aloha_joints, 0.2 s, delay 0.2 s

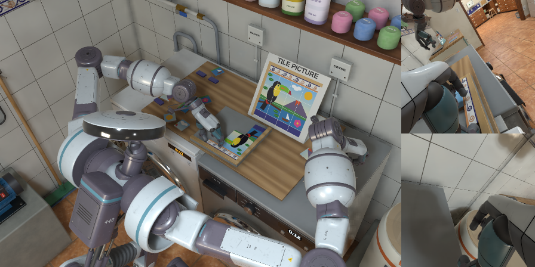R joints 148 77 -99 113 63 -90 74, 704 -503 149, 1 -1 -100, 76 -65 1, 37, tips 23 18 142, 23 97 143, 9 54 93. L joints 138 55 -104 128 113 -37 -26, 548 16 50, 0 -20 -98, -3 98 -20, 41, tips 22 -16 146, 22 -100 147, 9 -55 92. Torso joints 288. Base. Camera -248 -791 1314, 46 51 -73, 68 -73 -8
[2.407, 0.951, -1.817, 2.236, 1.966, -0.643, -0.459, 0.35, 0.022, -0.016, 0.146, 0.022, -0.100, 0.147, 0.009, -0.055, 0.092, 2.581, 1.350, -1.732, 1.977, 1.096, -1.564, 1.284, 0.31, 0.023, 0.018, 0.142, 0.023, 0.097, 0.143, 0.009, 0.054, 0.093, 0.288, 0.000, 0.000, 0.000]

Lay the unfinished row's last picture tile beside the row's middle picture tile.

[2.382, 0.984, -1.727, 2.174, 2.136, -0.800, -0.673, 0.35, 0.021, -0.015, 0.149, 0.022, -0.100, 0.149, 0.009, -0.055, 0.093, 2.582, 1.347, -1.732, 1.975, 1.097, -1.565, 1.283, 0.31, 0.023, 0.018, 0.142, 0.023, 0.097, 0.143, 0.009, 0.054, 0.092, 0.287, 0.000, 0.000, 0.000]
